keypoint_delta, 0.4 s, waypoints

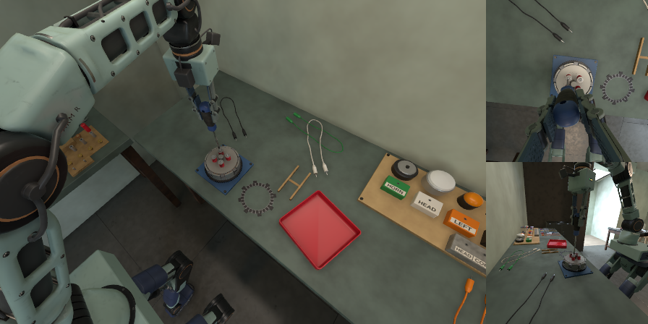R -135 428 433, 0 100 1, 95 1 -31, 31. Base. Camera 689, -7 84 53, 100 9 0

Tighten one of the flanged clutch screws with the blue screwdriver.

R504500499510500456481500539 B500500500
